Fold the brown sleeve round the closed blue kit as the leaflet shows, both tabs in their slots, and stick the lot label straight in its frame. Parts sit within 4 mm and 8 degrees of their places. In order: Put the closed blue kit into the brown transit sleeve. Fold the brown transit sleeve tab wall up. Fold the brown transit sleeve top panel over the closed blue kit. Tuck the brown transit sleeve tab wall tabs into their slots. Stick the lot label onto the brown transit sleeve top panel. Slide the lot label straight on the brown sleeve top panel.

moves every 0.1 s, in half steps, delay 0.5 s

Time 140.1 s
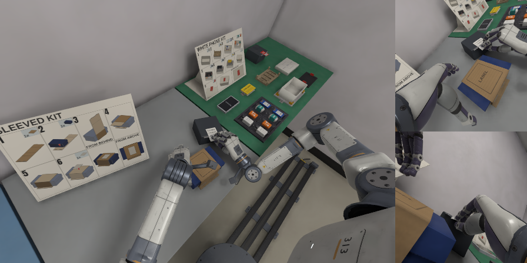C552 R547677374442545568471411534003t515537625i521554627m504555626r488552622l473554609e639624359 L514669333524597503515499401096t516522618i521384618m504383619r487383616l473389598e481632229

hold
hold
hold
hold
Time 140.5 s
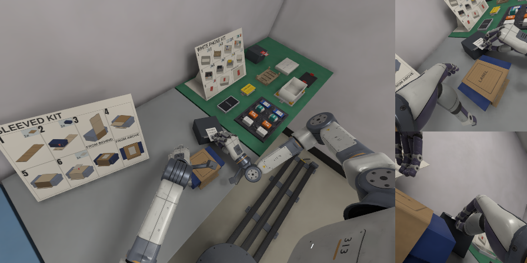C552 R547677374442545568471411534000t515538624i521552626m504553625r488550621l472549609e639624359 L514669333524597503515499401096t516522618i521384618m504383619r487383616l473389598e481632229

R500496500 L501500502497508503500t499495503i500510506m500510506r500505503l499506505
R501484497 L502496504494516507500
R502470495 L501494506492526512500t500493504m500505503r500505503
R504460489e511476506 L500492504491532515500t500494503i500503501r500506504
R505454478501496502500t501503499i500499500 L502490504490536518500t500493502i500504501m500502500r500505503
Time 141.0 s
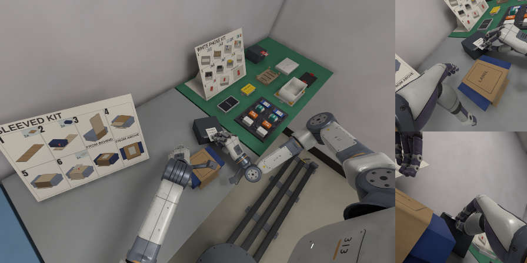C552 R547677374442545568471411534000t515538624i521552626m504553625r487550622l473549609e639624359 L514669333524597503515499401096t516522618i521384618m504383619r487383616l473389598e481632229

R504458461503490503500m500499499 L503490503490536518500t500497501i500501500m500502501
R503478435505478506500 L502492504489534518500i500499500m500502501
R503498411509470509500t500503499 L502492505489534518500i500499500
R495510397510466513500 L502492505489536518500i500499500
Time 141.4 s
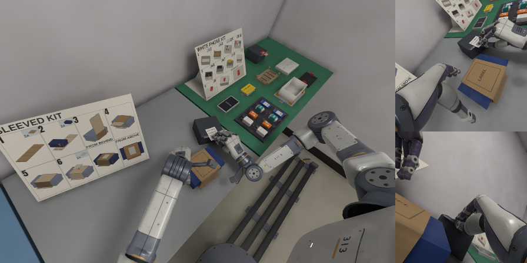C552 R547675374442545568471411534000t515539624i521550626m504552625r487549621l473549609e641622359 L514669333521598498507497400096t515518620i521392623m504392624r487388618l472396603e481630232

R481514396508466514500e473534495 L502492504490536518500
R461518414507472510500t501504499i500497499e454538497 L502492504490534518500
R443522434505478506500t501503499i500498499 L501492502490534518500
R445518457504486505500 L502494504491530513500
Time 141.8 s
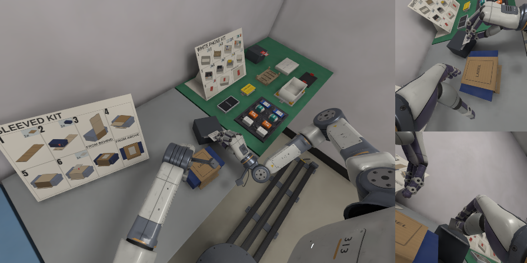C552 R548667368438544565470410532000t515539624i521551626m504553625r487549621l473549609e644619359 L514668333507599488483490402096t515512623i521396624m504393625r488393622l472397603e481623238

R462512474502492504500t500502499 L501494502493522510500
R481506487501496502500 L503498501496512506500
R494502496
L500500500
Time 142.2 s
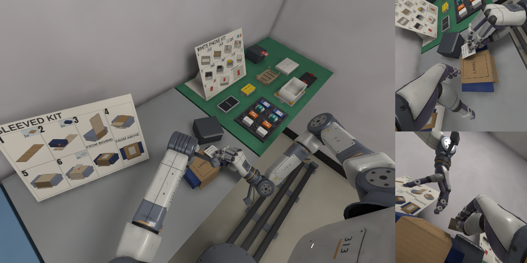C552 R545668347422534552472406519000t515539624i521551626m504553625r487549621l473549609e639625358 L514666334490598481462479410096t515512623i521394624m504394625r488393622l472397603e483618245

hold
hold
R502502499495504504500 L507506506497500497500
R501504497491508513500 L514512511496500495500
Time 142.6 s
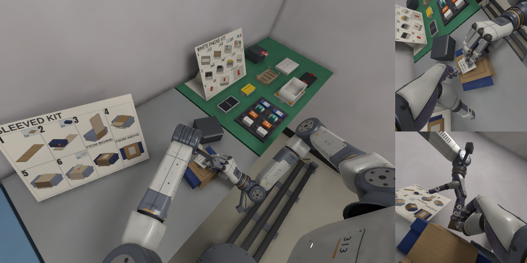C552 R535671338416530545473405515000t515539624i521551626m504553625r487549621l473549609e632631357 L514664334477595479447470420096t515512623i521394624m504394625r488393622l472397603e485614249

R503506497485510520500 L518520516495500494500e520502519
R503508497481512522500 L516522515495500494500e518504516
R503512497487508515500 L511522510498500495500e512502512
R501516497494504507500 L506522504498500496500e504500505
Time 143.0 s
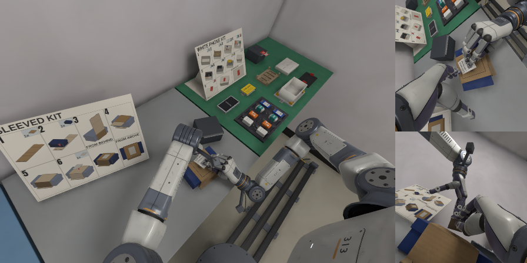C552 R535671338416530545473405515000t515539624i521551626m504553625r487549621l473549609e632631357 L514665334477595479447469421096t515512623i521394624m504394625r488393622l472397603e485614250

R500510500499502503500 L503522501e501496502
L500522500e500498500
L500520500e500500500
L498518501
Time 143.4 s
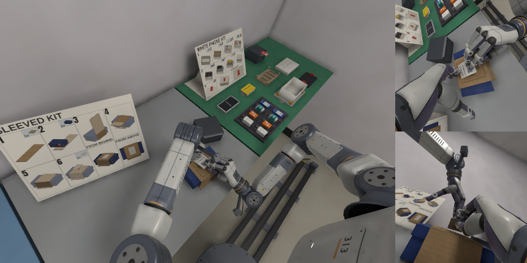C552 R535672338416525548487404527000t515539624i521551626m504553625r487549621l473549609e629636354 L517668337481595475446469422096t515512623i521394624m504394625r488393622l472397603e489615253

hold
Rt500502500i500499500
Rt500501500 L497514497i500501500m500497501
R499500503t500499500i500501500m500501500r500501500l500501500
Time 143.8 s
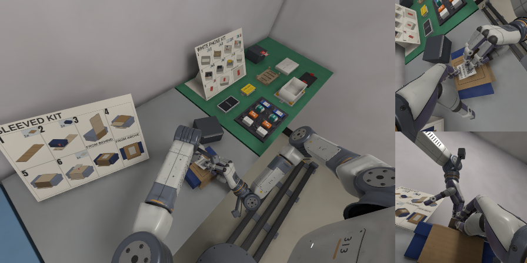C552 R536674338416523549489404528000t515539624i521551626m504553625r487549621l473549609e628639352 L518673338482595475446469422096t515512623i521394624m504394625r488393622l472397603e489615254

R499498503t500497500i500503500m500504500r500504500l500504500 Lm499496501
R499496503t500495500i500506500m500506500r500506500l499505500 Li500499500m499495501
Rt500490500i500514501m500509500r500513501l500513500 Li500500501m499494501
R498498501t500489500i500509500m500507501r500511500l500511500 Li500500501
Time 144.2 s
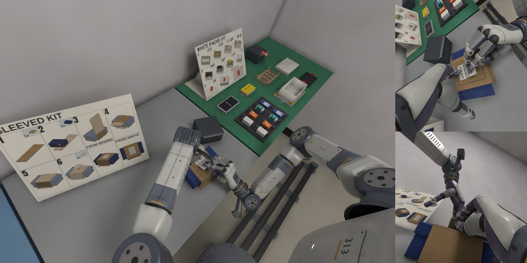C552 R536674338416523549489404528000t515539624i521551626m504553625r487549621l473549609e628639352 L518673338483596477445471421096t515512623i521394624m504396624r488393622l472397603e489615254

R496498502t500491500 Lm499493500
R499500503t500492500l500505500
R499500503t501492501 Lm499492500
hold
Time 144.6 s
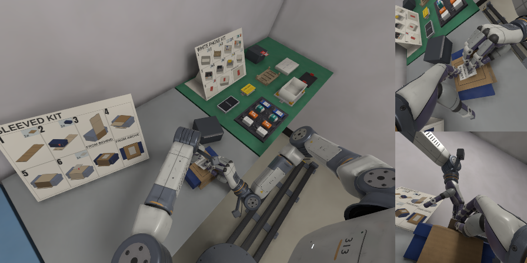C552 R536673338416523549489404527007t515535624i521556626m504558625r488554621l472553609e628638352 L518673338483596477445471421096t515512623i521394624m504396625r488393622l472397603e489615254

R499502503
R499502503t500495501 Lm499491499
hold
Rt500497501 Lm499490499
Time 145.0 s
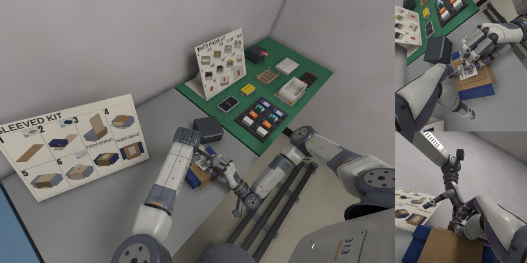C552 R536672338416523549489404527020t515529623i521563626m504563625r488564621l472565609e628638353 L518673338483596477445472421096t515512623i521395625m504396626r488393622l472397603e489615253

R502502499
R504502498t500498501
R508502498t500499501 Lm499489499
R510504498t499500500 Lm499489498
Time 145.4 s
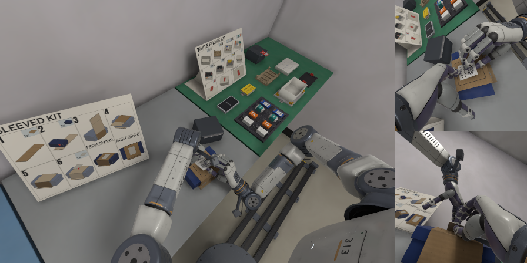C552 R536672338416523549489404527023t515525624i521563626m504563625r487564621l472566609e629638353 L518673338483596477445472421096t515512623i521396625m504396626r488393622l472397603e489615253

R511502495t500501500
R513502494t500502500 Lm499489498
R514502496
R512502497 Lm498488498
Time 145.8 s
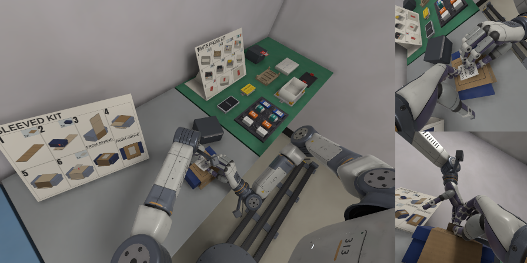C552 R536672337416524549489404527024t515524625i521563626m504563625r487564621l472566609e629638353 L518673338483596477445472421096t515512623i521396625m504395626r488393622l472397603e489615253

R515498495t500501499e503496501
R520496491t500501499
R520496491t500501499
R518496492 Lm498488498
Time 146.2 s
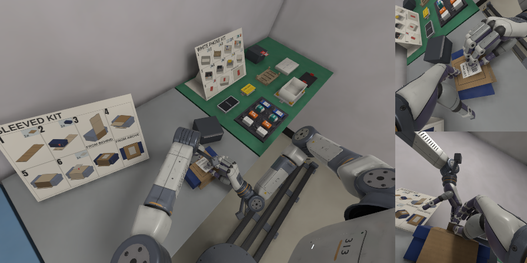C552 R539672335416524549489404527022t515526625i521563626m504563625r487564621l472566609e630638352 L518673338483596477445472421096t515512623i521396625m504395625r488393622l472397603e489615253

R512498497t499501500
hold
Lm498487498
hold
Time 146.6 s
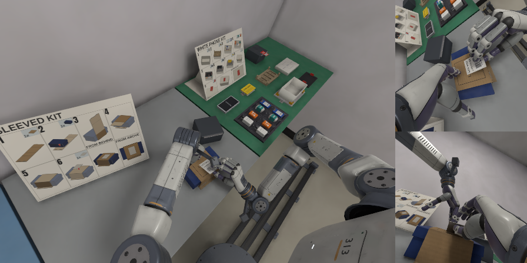C552 R542671334416523549489404527021t515527624i521563626m504563625r487564621l472566609e632637353 L518673337483596477445471421096t515512623i521396625m504395625r488393622l472397603e489615253

hold
hold
hold
R498504505 Lm498486498
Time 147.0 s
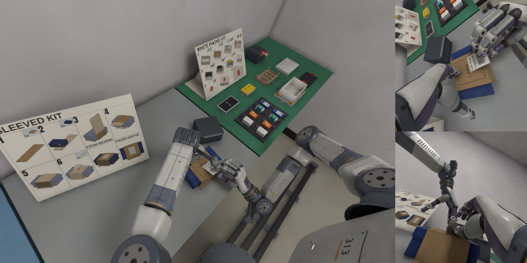C552 R545670332416523549489404527020t515528624i521563626m504563625r487564621l472566609e633637352 L518673337483596477445471421096t515512623i521396625m504395625r488393622l472397603e489615253

Rt501500500
R498504505
R498502505t501499500 Lm498486497
Rt500499500
hold
Ri500495500m500496500r500497500l500496500
Ri500494500m500495500r500495500l500495500 L500512500495500504500
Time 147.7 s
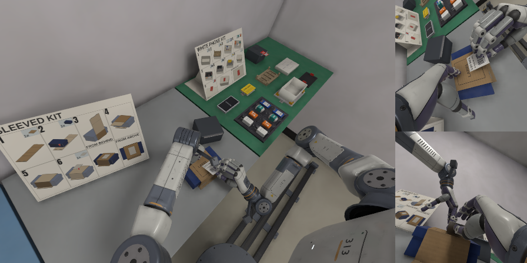C552 R545671332416523549489404527020t515528624i521563626m504563625r487564621l472566609e633637352 L518673337483596477445472421096t515512623i521396625m504394626r488393622l472397603e489615253

Ri500493500m500494500l500495500 L500504500496500506500
Ri500493499m500494499r500495500l500494500 L500496500499500507500
Ri500493499m500494499r500495500l500494500 L500488500501500506500
Rm500495500r500495500l501494500 L500480496505500511500m500499500
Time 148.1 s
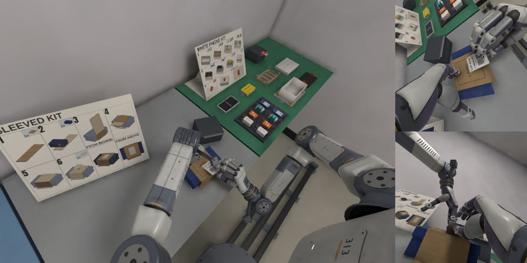C552 R544671333416523549489404527021t515527624i521563626m504563625r487564621l472566609e633637352 L518673337483596477445472421096t515512623i521396625m504394625r488393622l472397603e489615253

Rt500502500i499500500m500501500r500492500l501494500 L497474493507500515500m502509502
Rt500507499i500499499m500501500 L493476490509500516500m502511502
L492480493508500514500m501509501
Rt500506499i500498500m500498500r500497500l500498500 L496490495506500508500
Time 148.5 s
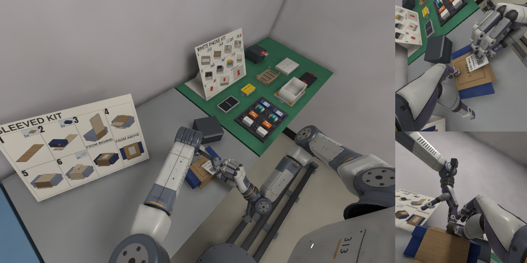C552 R544671333416524549489404528013t515527624i521555626m504556625r487558621l472559609e633637352 L518672337481595477446470421096t515512623i521396625m502383624r488393622l472397603e488614253

Ri500498500l500498500
R495500502t500503500
R488500508i500497500m500498500
R479500512t500502500
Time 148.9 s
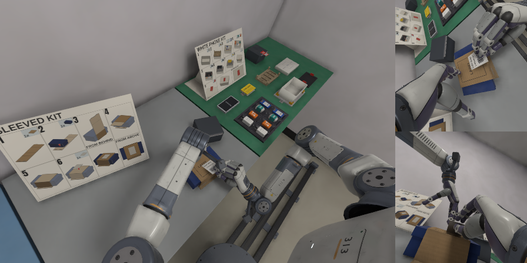C552 R544671333416524549489404528006t515532624i521551625m504554625r487549622l473551609e633637352 L517667336471594483449470420096t515512623i521396625m504391625r488393622l472397603e486611252

R475500513t500503499i500497499m500498499
R474498516t500504499m500498499
R474498516
R477500513
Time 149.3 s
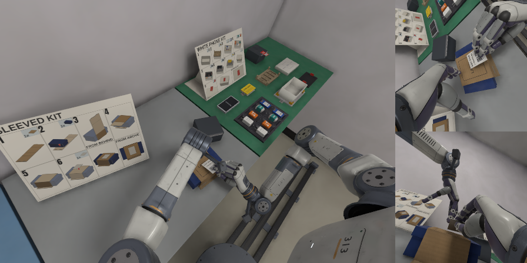C552 R544671333416524549489404528000t515536623i521549625m504552625r487547622l473549609e633637352 L516666336469594484450470419096t515512623i521396625m504393625r488393622l472397603e484610250

R481500511i499497499
R488500508
hold
R498500501m500499500
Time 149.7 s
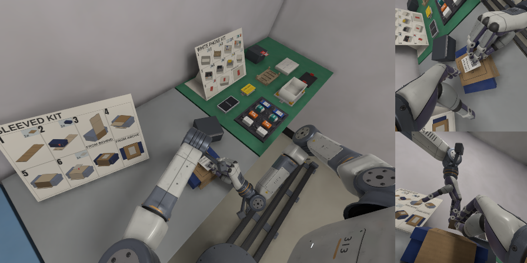C552 R539671336416523549489404528000t515536624i521548625m504551625r487547622l473549609e631637353 L516666336469594484450470419096t515512623i521396625m504393625r488393622l472397603e484610250

hold
hold
hold
hold
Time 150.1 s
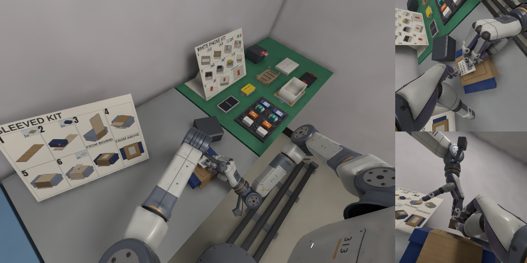C552 R535671338416524549489404528000t515536624i521548625m504550625r487547622l473549609e629637353 L516666336469594484450470419096t515512623i521396625m504393625r488393622l472397603e484610250

R501498497
R502498495
Re495498502
hold
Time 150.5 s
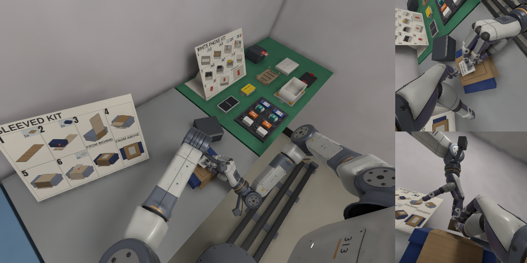C552 R535671338416524549489404528000t515536624i521548625m504550625r487547622l473549609e629637353 L516666336469594484450470419096t515512623i521396625m504393625r488393622l472397603e484610250

hold
hold
R500504500498500501500
R500508500
R501512502497498503500 L505506502
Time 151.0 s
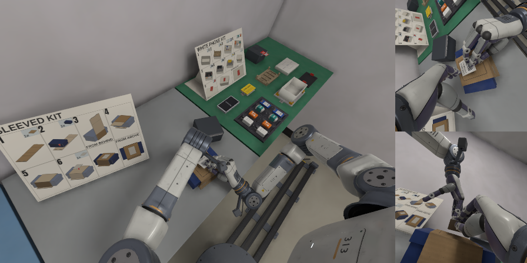C552 R536670338416524549489404528000t515536624i521548625m504550625r487547622l473549609e629637353 L516666336469594484450470419096t515512623i521396625m504393625r488393622l472397603e484610250

R501512502 L512514503
R501512502497500503500 L515520504
R500508500499500503500 L511522504
R500504500 L505522502
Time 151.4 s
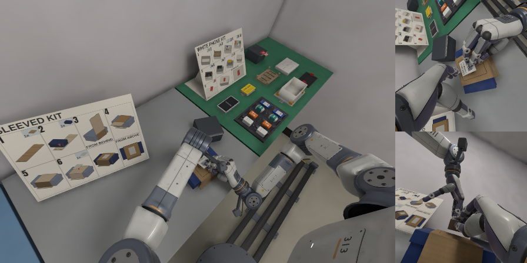C552 R535670338416524549489405528000t515536624i521548625m504550625r487547622l473549609e628637353 L516666336469594484450470419096t515512623i521396625m504393625r488393622l472397603e484610250

Rt500504499 L502522499501500502500
L500518500
L500514500
hold
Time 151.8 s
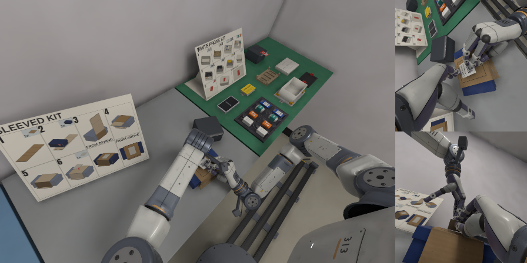C552 R535673338415523548491405529000t515536624i521548625m504550625r487547622l473549609e628638352 L518669336469594484450470419096t515512623i521396625m504393625r488393622l472397603e486612251

Rt501505499m501498500 L499508498i500497499
Li501497499
hold
Ri500496499 Li501497499
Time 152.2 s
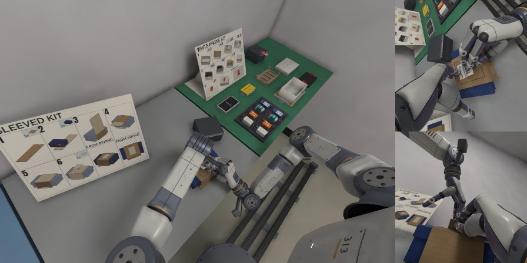C552 R535673338415522548492405530000t515536624i521548625m504550625r487547622l473549609e628639352 L519673337469594485450470419096t515512623i521396625m504393625r488393622l472397603e487614252

Rt501503499i500498499
R500498500t500500499i499500500m499500500 L500510500i501496499
Rt500498500i500507502m500503500r500502500l500502500 L500512500
R500496500t500497500i500507502m500505500r500505500l500505500 Li501495498
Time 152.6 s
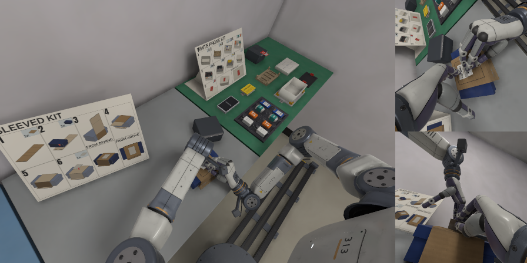C552 R535673338415522548492405529000t515536624i521548625m504549625r487547622l473549609e628639352 L519673337469594486450471419096t515512623i520396625m504393625r488393622l472397603e487614251

R499496503t501492500i500514500m501512500r500511500l500511500
R499496503t501492500i500513501m500512500r500516501l500515500 Li502494498
Rt502492500i501509499r500511500l500511500 Lm500501501
R499498503i501504499 Li502493498
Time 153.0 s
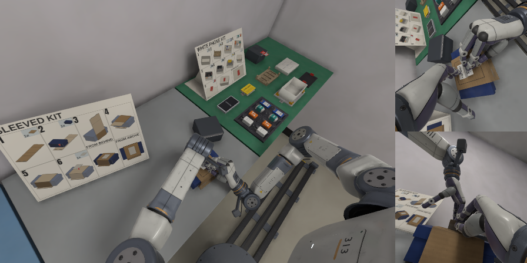C552 R536673338415522548492405529000t515534624i520547624m504549625r487547622l473549609e628638352 L519673337469594486450471419096t515512623i521396625m504393625r488393622l472397603e486614251

R499498503
Ri500501500 Li502493498
R500500500t502497501
R500500500t502498501 Lm500499500
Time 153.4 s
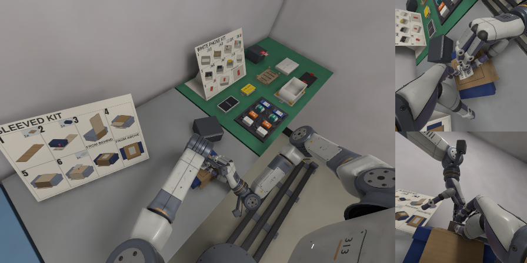C552 R536672338415522548492405529017t514528624i520559626m505560625r487558622l473560609e628638352 L519673337469594486450472418096t515512623i520396625m504393625r488393622l472397603e486614251

Li501497499
R502500499 Li501497499
R505500498t503500500 Li501498499
R511502495t503501500 Li501499500
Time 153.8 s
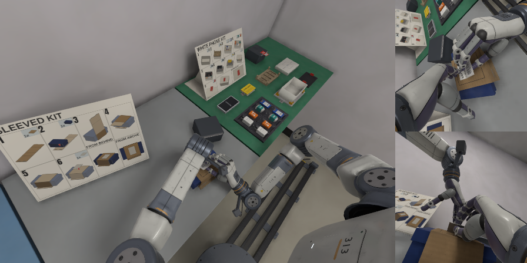C552 R536672338415522548492405529024t514525624i521563625m504564625r487564622l473566609e628638353 L519673337469594486450472418096t515512623i521393624m504395626r488393622l472397603e486614251

R515502493t503502499
R516500491t502503499 Li501500500m500499499
R515500493t500503500
R513502494t498505500 Li501501500
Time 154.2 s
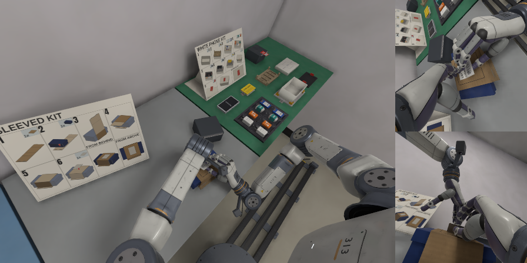C552 R536671338415522548492405529026t514523625i521563625m504564625r487564622l473566609e629638353 L519673337469594486450472418096t515512623i521392623m504394626r488393622l472397603e486615251

R513500494t498505500 Li501503501
R516496493 Li501504502m500500501
R522496490
R522496490 Li501503501
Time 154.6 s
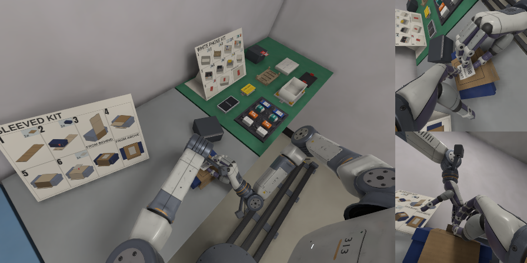C552 R538671336415522548492405529024t517525624i521563625m504564625r487564622l473566609e630638352 L519673337469594486449472418096t515512623i521392623m504394625r488393622l472397603e486615251

R516496493e503496503 Li501502500
hold
hold
hold
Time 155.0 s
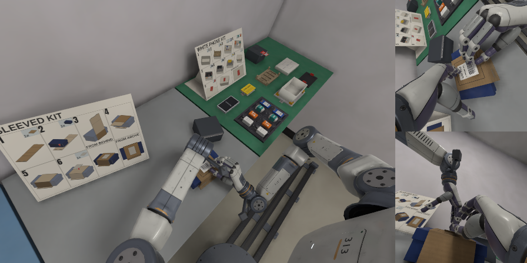C552 R541671334415522548492405529019t515530624i521563625m504564625r487564622l473566609e632638352 L519673337470594487449472418096t515512623i521393624m504393625r488393622l472397603e487615251

Li501503501
Li501504502
Li500506502m501500499
Li500509503
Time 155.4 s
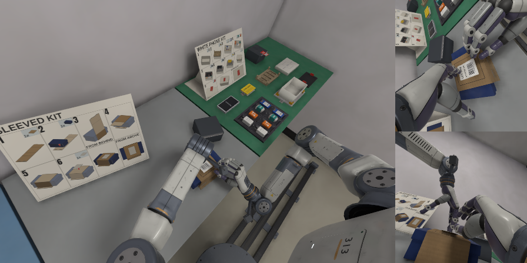C552 R545670333415522548492405529018t515530624i521563625m504564625r487564622l473566609e633637353 L519673337469594487450472418096t515512623i521393623m504394626r488393622l472397603e487615251

R499502503 Li500511503
Li501512503
Li501512503m499500501
R498500501 Li501512503
R503496503t500494500i500506500m500506500r500506500l500506500 L495512494496498506500
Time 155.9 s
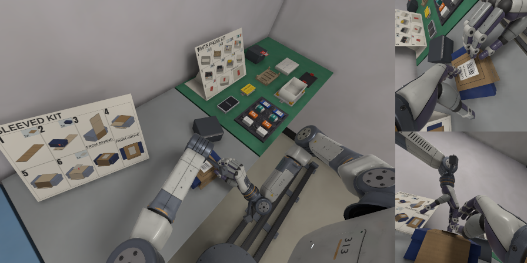C552 R545670333415522548492405529018t515530624i521563625m504564625r487564622l473566609e633637353 L519673337469594487449472418096t515512623i521394624m504394625r488393622l472397603e487615251

R514488507 L497510493501498511500i501510502
R528480514t500489500i500511500m500511500r500511500l500511500 L500510491506500519500
R540476519497500497500t500483500i500517500m500516500r500512500l500514500 L504508489510500526500e496488500
R551474530493500494500r500513500 L509508485512500525500
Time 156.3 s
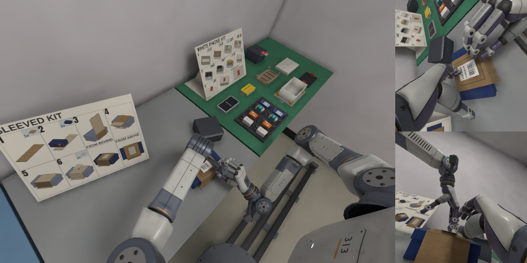C552 R545670333415522548492405529018t515530624i521563625m504564625r487564622l473566609e633637353 L520673337470594487449472418096t515512623i521397625m505394625r488393622l472397603e487615251

R556474540487500491500r500509500 L511506482506498517500
R557476547485500487500l500504500 L514506478502500508500
R556476549483500488500 L515506475
R550480543486500489500 L517506475
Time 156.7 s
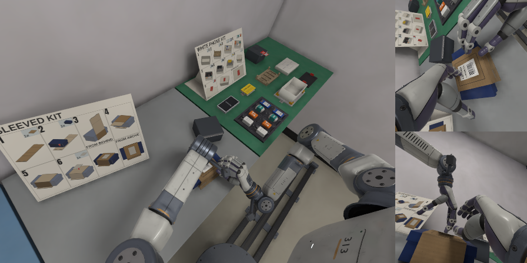C552 R548668334415522548492405529033t515523624i521570625m504571625r487571622l472573610e636634354 L520673337465593490451473417096t515512623i521402626m504394626r488393622l472397603e486614251

R539484533490500492500 L518504472496500502500i502500500
R524492520493500494500 L518504472
R509498511 L519504474i503499500
R502500504 L514506478496500500500i503499500
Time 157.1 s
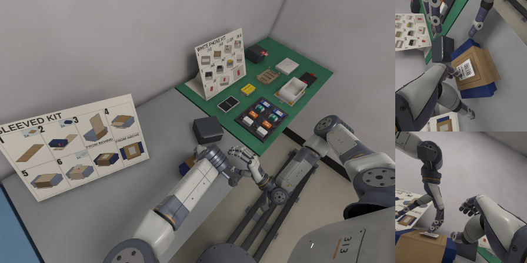C552 R557664340416529546487407536060t515510624i521584625m504584625r487584622l472584610e649622356 L522673335454589496455473415096t515512623i520406627m504394626r488393622l472397603e485613250

L510510484494500496500i503499500
L507510490493500494500i503499500
Li504499500
hold
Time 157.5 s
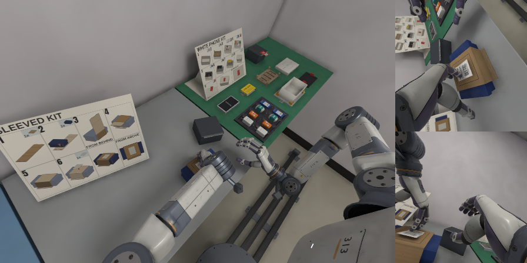C552 R567660348419540542480412544060t515509624i521584625m504584625r487585622l472587610e659609356 L525673329453588496455473415096t515512623i520407627m504394626r488393622l472397603e484614248

Li505498500
hold
hold
L500496496495502498500i506498500
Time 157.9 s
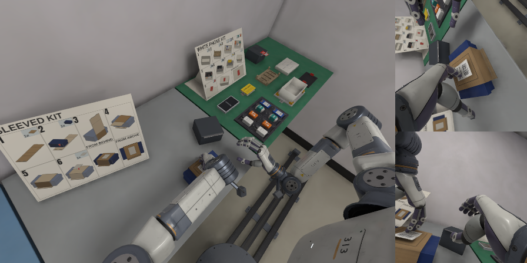C552 R567660349419540542480413544060t515509624i521584625m504584625r487585622l472587610e659609356 L527673327455589495455473415096t515512623i519406627m504394626r488393622l472397603e484615248

L498482495494502496500
L489466494494502496500i504498500
L479452492494500496500i499493499e483468492
L465446485495500494500i497492498e474462481
L453446480494500492500i497493498
L445446475493500490500i498497499
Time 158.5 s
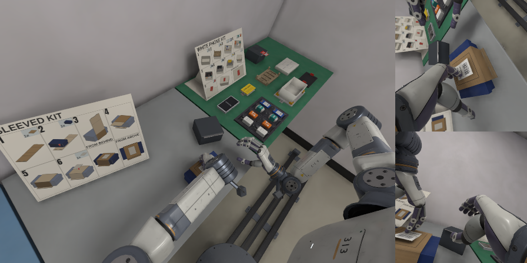C552 R567660349419540542480413544060t515509624i521584625m504584625r487585622l472587610e659609356 L528673326456590494455472415096t515512623i521405627m504394626r488393622l472397603e483615247

L442448474493500490500
L453460480494500492500
L469472485496500495500
L486486493
